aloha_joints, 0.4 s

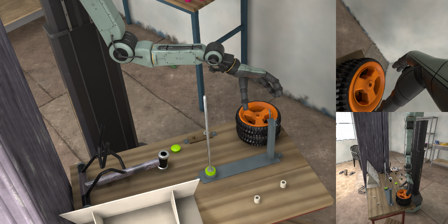R joints -51 10 81 -3 -41 -48, 490 466 869, 59 -3 -80, 5 100 0, 115, tips 20 -13 147, 27 125 149, 5 126 150, -16 126 145. Torso joints 776. Base. Camera 1481 -362 1959, -69 30 -66, 49 86 -12
[-0.889, 0.175, 1.415, -0.046, -0.718, -0.830, 1.00, 0.020, -0.013, 0.147, 0.027, 0.125, 0.149, 0.005, 0.126, 0.150, -0.016, 0.126, 0.145, 0.776, 0.000, 0.000, 0.000]

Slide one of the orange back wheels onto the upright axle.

[-0.897, 0.215, 1.293, -0.001, -0.615, -0.911, 1.00, 0.020, -0.014, 0.147, 0.028, 0.125, 0.149, 0.005, 0.126, 0.150, -0.016, 0.126, 0.145, 0.776, 0.000, 0.000, 0.000]
